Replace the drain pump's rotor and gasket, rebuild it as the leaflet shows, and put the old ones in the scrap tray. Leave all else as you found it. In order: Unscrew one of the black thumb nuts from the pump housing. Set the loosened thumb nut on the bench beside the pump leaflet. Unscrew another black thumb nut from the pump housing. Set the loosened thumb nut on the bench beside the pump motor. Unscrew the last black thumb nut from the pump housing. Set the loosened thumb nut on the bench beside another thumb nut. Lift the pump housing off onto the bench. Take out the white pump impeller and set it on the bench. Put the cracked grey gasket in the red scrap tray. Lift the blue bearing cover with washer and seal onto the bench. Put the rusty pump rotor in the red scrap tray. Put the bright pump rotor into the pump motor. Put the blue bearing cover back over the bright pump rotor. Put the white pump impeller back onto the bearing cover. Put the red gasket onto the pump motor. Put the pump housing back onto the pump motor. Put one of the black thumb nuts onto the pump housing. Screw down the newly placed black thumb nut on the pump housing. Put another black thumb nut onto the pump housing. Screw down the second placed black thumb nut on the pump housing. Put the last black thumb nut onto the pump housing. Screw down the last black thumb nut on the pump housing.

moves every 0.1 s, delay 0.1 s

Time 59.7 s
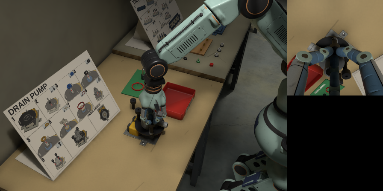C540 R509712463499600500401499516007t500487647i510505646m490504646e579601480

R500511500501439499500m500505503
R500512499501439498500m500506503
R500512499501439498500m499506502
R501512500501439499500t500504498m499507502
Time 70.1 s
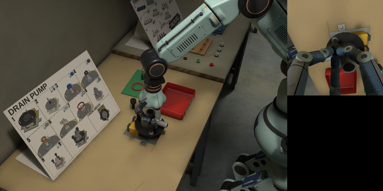C540 R509711463500600500476500597008t500488647i510506646m490506646e579601480

R500500500500560501500
R500500500500561501500
R500500500500560500500
R500500500500559500500
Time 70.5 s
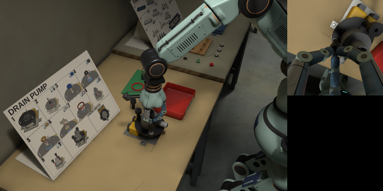C540 R509711463500600500551500586008t500488647i510506646m490506646e580600480

R500504500500547500500
R500511500500522500500
R500512500500492500500
R500511500500463500500m500500501
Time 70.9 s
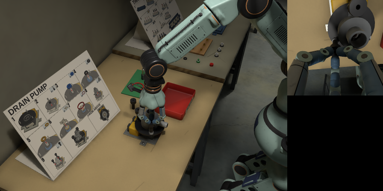C540 R509712463500600500587500550008t500488647i510505646m490506645e579601480

R500511499500446499500
R500511499501440499500i500501502
R500511500500438499500t500501500m501500502
R500511500500438499500
